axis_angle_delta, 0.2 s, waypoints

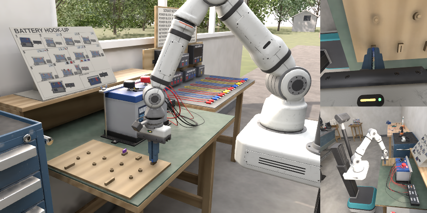R 420 284 34, 0 0 -100, 100 1 0, 4. Base. Camera -48 1008 487, 50 -82 -30, -85 -52 1

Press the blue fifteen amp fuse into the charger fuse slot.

position: 0.2 -0.3 2.3; rotation: 0.62 -0.78 0.05 0.1; gripper: 0.0
base: 0.0 0.0 0.0
